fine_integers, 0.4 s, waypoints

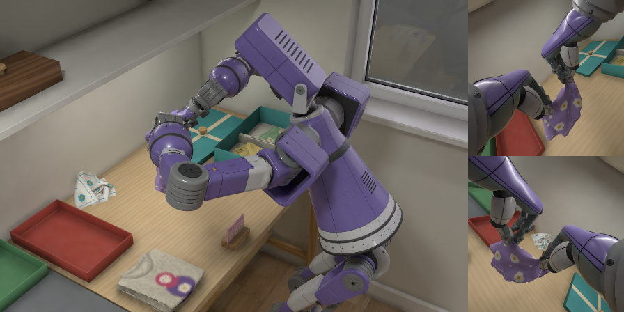R 490 94 290, 6 9 -99, 96 27 9, 0, tips 15 39 125, 21 50 126, 3 48 124, -13 47 122. L 477 177 291, 1 -15 -99, -90 43 -7, 0, tips 15 -35 125, 21 -49 125, 6 -50 125, -12 -47 122. Base. Camera -444 1368 1281, 41 -73 -55, -87 -49 0
48950,9414,29035,-18813,-25039,-1740,0,1526,3873,12496,2110,4988,12551,318,4758,12440,-1255,4688,12198,47696,17736,29119,16321,-25898,2051,0,1542,-3502,12480,2115,-4914,12528,602,-4952,12517,-1234,-4716,12163,0,0,0

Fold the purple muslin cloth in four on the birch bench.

48946,9659,29179,-18818,-25042,-1758,49,1948,7352,10751,1815,2820,11462,497,4031,11962,-1255,4682,12199,47718,18069,29233,16354,-25906,1960,0,1958,-6973,10825,1857,-2828,11502,515,-3999,12017,-1238,-4725,12169,-7,19,0
